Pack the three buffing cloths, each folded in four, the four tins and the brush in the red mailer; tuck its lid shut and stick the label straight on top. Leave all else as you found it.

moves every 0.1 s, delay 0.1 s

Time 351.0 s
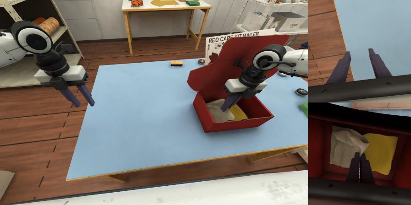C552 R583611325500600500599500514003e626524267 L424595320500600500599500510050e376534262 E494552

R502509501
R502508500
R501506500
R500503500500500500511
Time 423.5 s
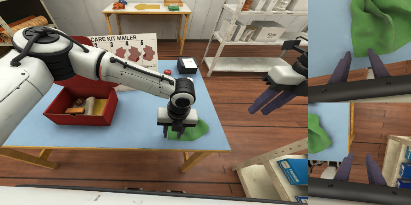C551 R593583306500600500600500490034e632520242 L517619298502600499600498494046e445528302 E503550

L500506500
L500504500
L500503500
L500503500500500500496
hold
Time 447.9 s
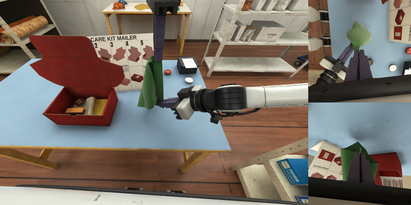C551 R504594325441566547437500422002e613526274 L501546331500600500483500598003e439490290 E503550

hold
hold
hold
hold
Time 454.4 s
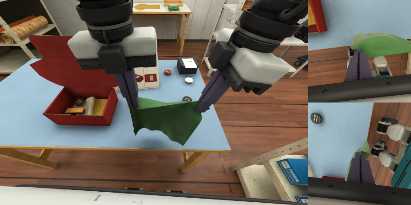C551 R530560293487599500498500400002e607490262 L484559294504600500600496500003e407501289 E503550

hold
R501500500500500500500
L498500500
hold
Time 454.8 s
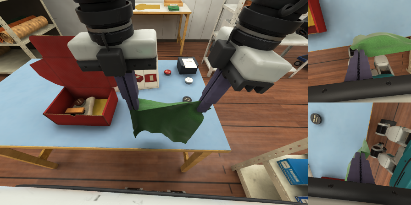C551 R530560293488599500498500400002e607490262 L484559293505600500600495498003e407501289 E503550

hold
hold
hold
hold
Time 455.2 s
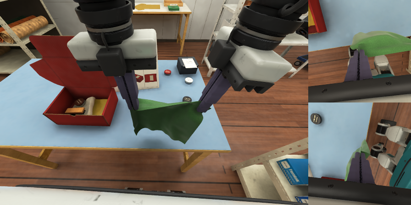C551 R530560293488599500498500400002e607490262 L484559293505600500600495498003e407501289 E503550

hold
hold
hold
hold
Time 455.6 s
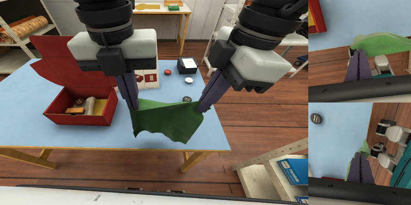C551 R530560293488599500498500400002e607490262 L484559293505600500600495498003e407501289 E503550

hold
hold
hold
hold
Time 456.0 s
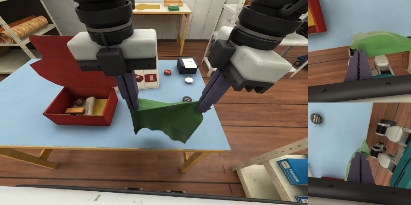C551 R530560293488599500498500400002e607490262 L484559293505600500600495498003e407501289 E503550

hold
hold
hold
hold
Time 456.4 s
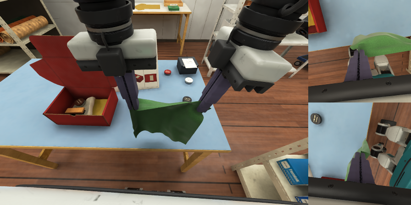C551 R530560293488599500498500400002e607490262 L484559293505600500600495498003e407501289 E503550

hold
hold
hold
hold
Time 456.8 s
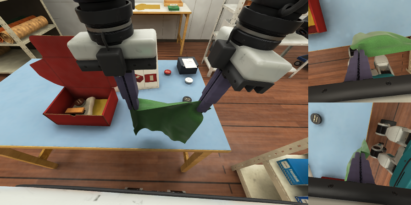C551 R530560293488599500498500400002e607490262 L484559293505600500600495498003e407501289 E503550

hold
hold
hold
hold
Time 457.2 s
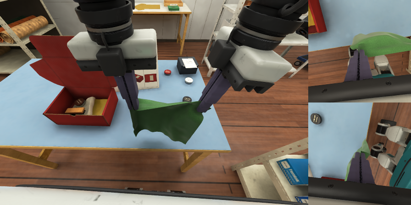C551 R530560293488599500498500400002e607490262 L484559293505600500600495498003e407501289 E503550

hold
hold
R501505501 L499505500
R500510501 L500511501
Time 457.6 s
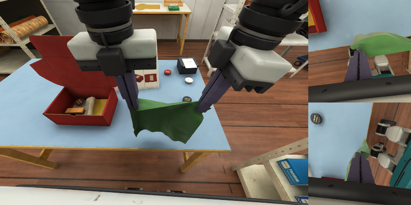C551 R530561293488599500498500400002e607490263 L484559293505600500600495498003e407501289 E503550

R500515501 L501518501
R499518502 L501522501e502505503
R499519502 L501522502
R500519503 L500520504
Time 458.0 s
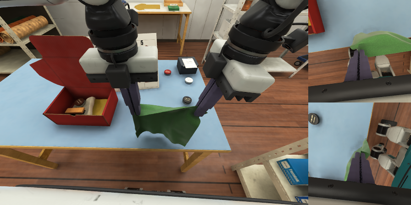C551 R529568293488599500498500400002e606492265 L485568294504600500600496498003e407504291 E503550

R500518507e499504505 L500518506
R500516510 L500516509
R500512513 L500513513
R500509514 L500510515
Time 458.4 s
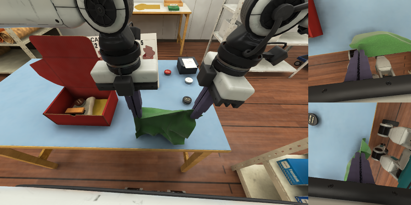C551 R529575297488599500498500400002e605494268 L485575298504600499600496499003e408508292 E503550

R501508516 L500508517
R501507518 L500507517
R500506518 L500507518
R500506518 L500506518
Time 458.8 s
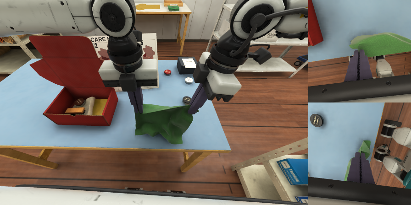C551 R529578305488599500498500400002e603497271 L485578305504600499600496499003e408510294 E503550

R501506517 L500506517
R501506517 L500506517
R501506517 L500506517
R500506517e493502506 L500507517
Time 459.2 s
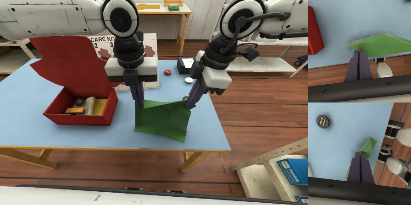C551 R530581312488599500498500400002e601499275 L485581313504600499600496499003e410513295 E503550

R500507517 L500507517
R500506517 L500507517e505501502
R501507517 L500507517
R501507517 L500506517
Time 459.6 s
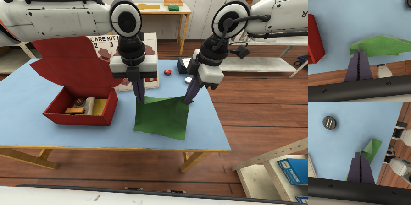C551 R530583320488599500498500400002e598501278 L485583320504600499600496499003e412514296 E503550

R500507517 L500507517
R500507517 L500508516
R501508516 L500509516
R501508516 L500508517
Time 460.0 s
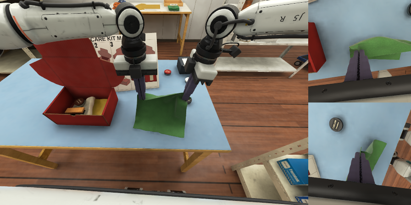C551 R530587327488599500498500400002e595504281 L486587327504600499600496499003e414517298 E503550

R501508517 L500508517
R500508517 L500509516
R500509518 L500510518
R501511520 L500510520
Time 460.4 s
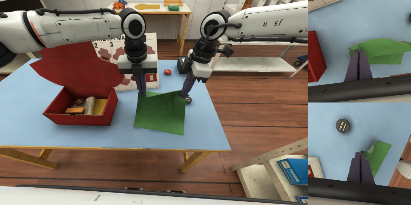C551 R530590334488599500498500400002e592508285 L486591335504600499600496499003e417520299 E503550

R501511520 L500511520
R501510519 L500510519
R500507514 L500508514
R501505509 L500505510
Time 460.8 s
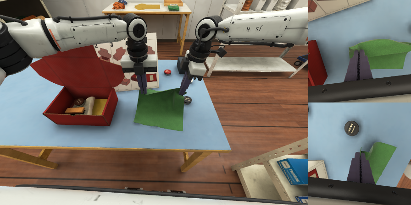C551 R530595342488599500498500400002e588512288 L486595343504600499600496499003e421523300 E503550

R500502505 L500502505
R500501502
hold
hold
hold
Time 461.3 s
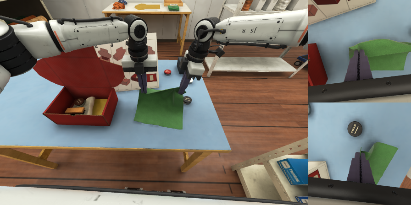C551 R530596344488599500498500400002e587513289 L486595344504600500600496499003e422523301 E503550

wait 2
R500501497501500499500e501494498 L500503498499501501500e502497499
R500503494503501499500 L499506496497501502500
R499506491506501498500 L499509494495502502500
R499508488508502498500 L499511492494503502500
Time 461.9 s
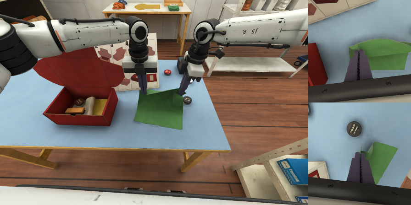C551 R530597342489599504497504400002e589510287 L486597343502600497600498498003e424524301 E503550

R498508486508503497500 L499512491493503502500
R499508486508503497500 L499512490494503502500
R498508486508503497500 L499511491495502502500
R498506487507502498500 L498509491495502501500
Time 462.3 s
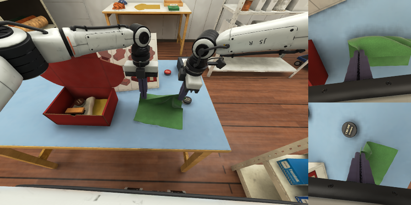C551 R529601336494598517494516402002e591505285 L485603339499599487600500494003e427528302 E503550

R499506488506502497500 L499508491495503501500
R499507488506503497500 L499507491496503501500
R499506488506504496500e494495501 L499507491496503501500
R499506488506504496500e496501503 L499507491496502500500
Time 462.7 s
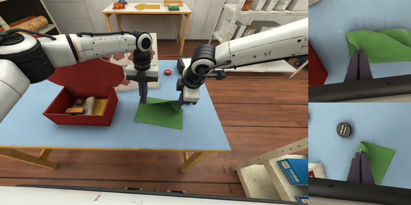C551 R529603330499596527490527404002e589502284 L485606335497598480599501490003e428530302 E503550

R499507488506503496500e494502504 L499507491496502500500
R499507488507503496500 L498506490497503500500
R499506488507503496500 L498506490497503500500
R498506488506503497500 L499505491497502500500
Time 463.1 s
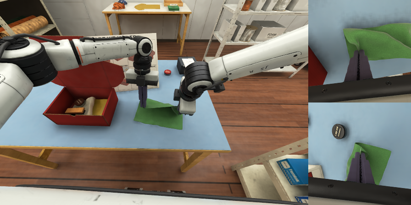C551 R528606325506593536488537408002e584503286 L484609331496597475599500486003e427532302 E503550

R499506488505504497500 L499505490496502501500
R499506488506504496500 L499505489496503501500
R499506488506504496500 L499505489497503501500
R499507487506504496500 L499504489497502500500
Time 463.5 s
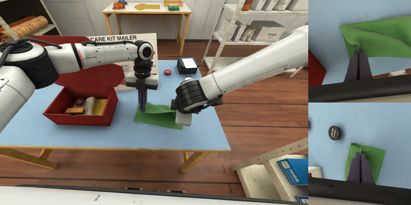C551 R528609320513589544485546412002e577503289 L484611326494595470598500482003e428534302 E503550

R499507487505504496500 L499504489497502500500
R499507488505503496500 L498504490
R499508489505503496500 L499506491499501501500
R499509490505502496500 L499508493499501500500
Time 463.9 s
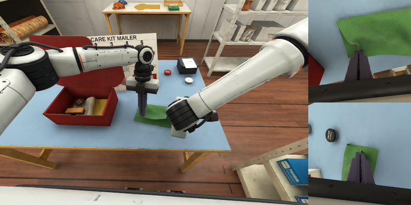C551 R527612314521584550483553417002e568507292 L483613322493594467598500480003e427536302 E503550

R499511493504502497500e478509505 L499510495499501500500e500502500
R499512494503501498500 L499510496
R499507497 L500506498
hold
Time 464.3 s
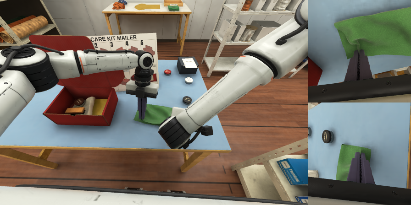C551 R527616311525580554484559421002e560510294 L483617319493594466598500479003e426537302 E503550

R500500500
hold
L500500500
R501501499 L499501500
R501502498500500500512 L498503499500500500513
R501500498 L494503500
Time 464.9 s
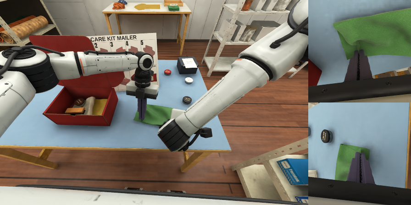C551 R527617311525580554484558420002e560510294 L482617319493594467598500479003e426537302 E503550

R500498499501500500522 L491502501500500500529
R500496499 L491500501
R500496498500500500516 L491500501500500500520
R500498497 L491499502
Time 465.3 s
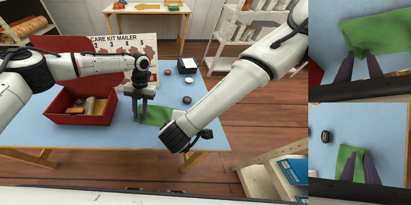C551 R527616310525580555484559421026e561510294 L479618320493594467598500479042e423537301 E503550

R499499496 L492499502500500500504
R499499494 L494498501
R499497492 L496496501
R499494491 L498492501
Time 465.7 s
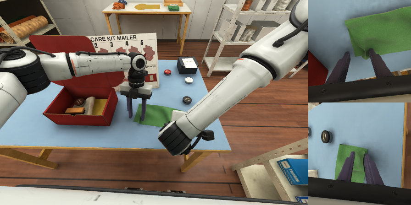C551 R527615308525580554484559421026e560509294 L476617320493594467598500479052e420536301 E503550

R498491490499500500504 L498487501
R498486492496496503500 L497481502502498500500
R499482495492492506508 L497475504504496499500
R500480498488488507500 L495472504507495499500e482479494
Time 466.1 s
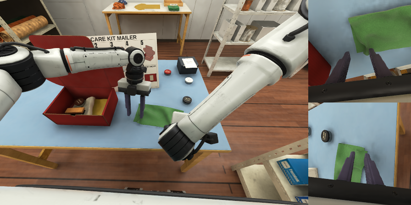C551 R526610304521583552485555418026e568504291 L475611321494595469598500481052e417532300 E503550

R500481501488488506500 L493474502509496499500e480478493
R499488501493492503500 L495484501506497499500
R499496501497497501500
hold
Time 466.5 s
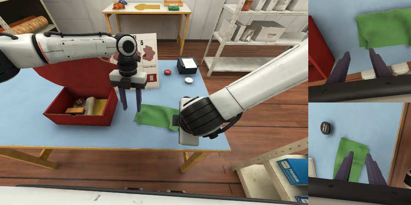C551 R526604304508590542494543410034e581498286 L473602322497598478599500487052e411527298 E503550

L500500500
hold
hold
hold
R500500500500499500500 L499499500
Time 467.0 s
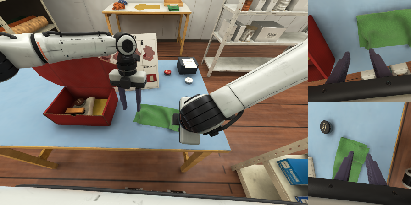C551 R526604305508591542494542409034e581498286 L473602322497597478599500487052e411527298 E503550

R499499501499497499503 L498498500501500500500
R498498503497494499500 L497495500502500500500
R497497504496492499500 L495493500503500499500
R496497505495490498500 L493491500503499499500
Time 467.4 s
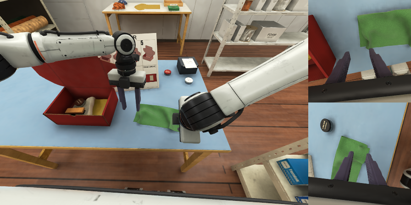C551 R525603305506592539500539408034e583498285 L472601322497598479599500487052e409525297 E503550

R495496506494488497505 L492490500503499500500
R494496506493486498500 L491489500504499500500
R494496507492485498500 L490488499504499499500
R494497507492484497500 L489487499504499499500
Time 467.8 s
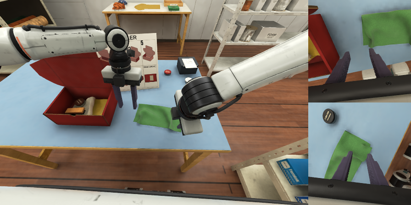C551 R523602308503595531520530407039e585498283 L468596322498599485599500488052e403523294 E503550

R493497507492484497500 L488487499504498500500
R493497508493483497500e498502502 L487488499504498500500
R493497508494483497503 L487488499503499500500
R493497508494484498500 L487490499503499500500
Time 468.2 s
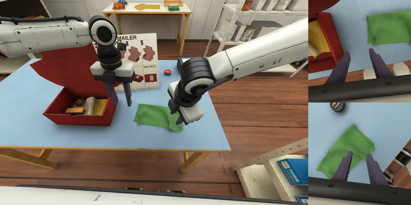C551 R520600311501598521544518412039e584499285 L462590322499600492600500491052e397520290 E503550

R493498508495485498504 L487491499503499500503
R493499508496485498500 L485493499
R491500508496485499500 L483494498501499500500
R490501508496484499500 L480494498501499500500e485496487
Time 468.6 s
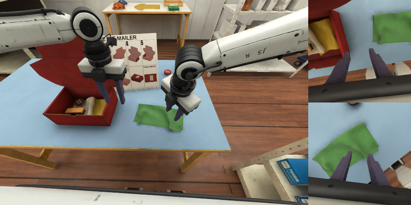C551 R517599315500599513563510423043e582503287 L456587321500600495600500492052e391519286 E503550

R488501509497483499500 L477494498501499500500
R486501510497482499500 L474494497501499500500
R484501511497482499500 L472494497501499500500
R484502510497482499500 L471495497501500500500
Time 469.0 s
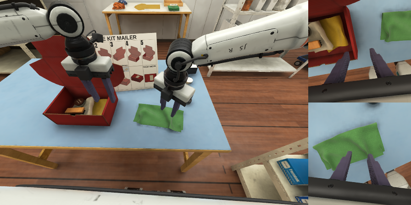C551 R511600319499600507581505442043e577507290 L446584320500600497600500494055e383519278 E503550

R484502510497482499503 L471495497501500500503
R485501509498484499500 L471495497501499501500
R486501509498485499500 L473496498501499501500
R488501508498487499500e485505504 L477497498
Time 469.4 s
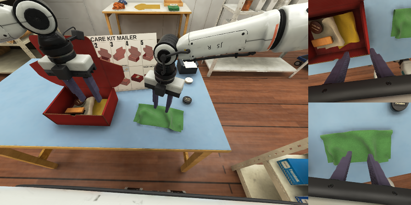C551 R504600323499600502593501464043e570512293 L433582319500600499600500494056e375520270 E503550

R491501506498489500500e487503503 L481498498500499500500
R493500504499492500500e492503502 L486498499
R496501503500496500500 L491499499
R498501502500498500500
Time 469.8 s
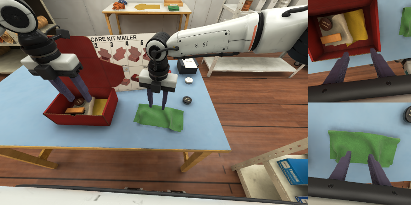C551 R500601325500600500598500479046e566513294 L426581318500600500600500495058e372522265 E503550

R499500501 L499500500
hold
hold
R494503501
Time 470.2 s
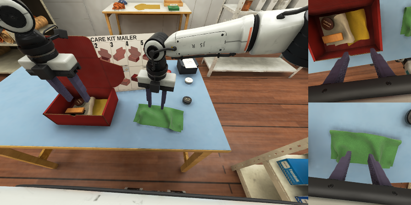C551 R500601326500600500598500480046e566514295 L425581318500600500600500495058e372522265 E503550

R487507502500500499503
R481509502
R478511503500499499504
R477512503
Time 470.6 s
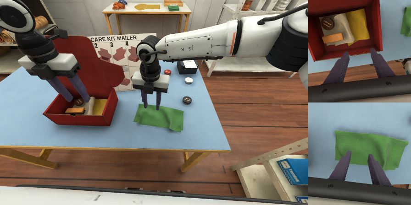C551 R493605327501600499598498480050e557517296 L425581318500600500600500495058e372522265 E503550

R476512503
R476511504500500499500
R477511504
R480510503501499499500
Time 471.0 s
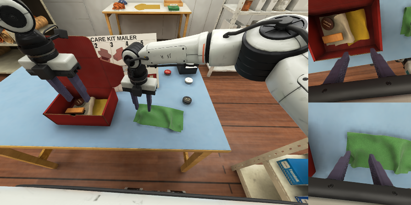C551 R482610328503600499598497481050e545523295 L425581318500600500600500495058e372522265 E503550

R485510502501499499503
R491513501
R497518501
R500517501
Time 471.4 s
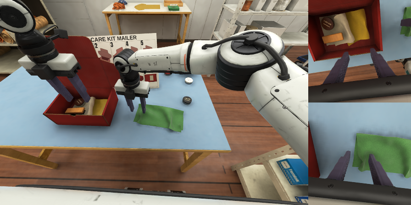C551 R478616329504600499598496481050e539528295 L425581318500600500600500495058e372522265 E503550

R501513500
R500509500
R500507500
R500506500
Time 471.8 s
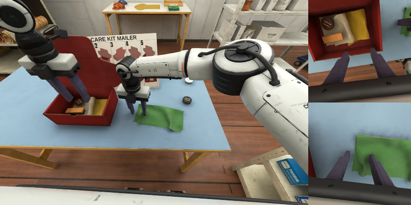C551 R478620329504600499598496481053e539530295 L425581318500600500600500495058e372522265 E503550

R500505500
R500504500500500500495
hold
hold
